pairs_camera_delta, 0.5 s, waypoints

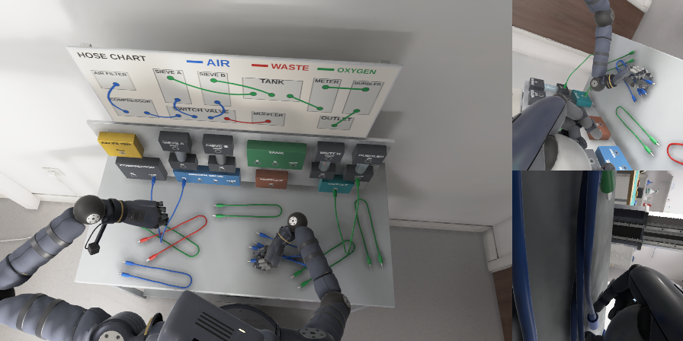R 2 336 1421, -80 26 54, 2 91 -42, 14, tips 14 26 124, 15 67 125, 6 43 74, -10 40 66, -21 39 59. L -293 136 1121, 12 0 99, -97 -22 11, 19, tips 15 -23 124, 15 -71 125, 6 -44 74, -10 -40 66, -22 -39 60. Base. Camera 1442, -1 -42 -91

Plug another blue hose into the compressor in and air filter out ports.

R: position x=+0 y=+1 z=+2 rotation rx=+0.0 ry=+0.4 rz=+0.9 grip=-14 thumb thumb_x=+1 thumb_y=+10 thumb_z=+0 index index_x=+1 index_y=-9 index_z=+1 middle middle_x=+0 middle_y=+0 middle_z=+0 ring ring_x=+0 ring_y=+0 ring_z=+0 little little_x=+1 little_y=+0 little_z=+0 | L: position x=+0 y=+0 z=+0 grip=-1 thumb thumb_x=+1 thumb_y=+1 thumb_z=+0 index index_x=+0 index_y=+0 index_z=+0 middle middle_x=+0 middle_y=+0 middle_z=+0 ring ring_x=+0 ring_y=+0 ring_z=+0 little little_x=+0 little_y=+0 little_z=+0 | base forward=+0 left=+0 turn_left=+0.0
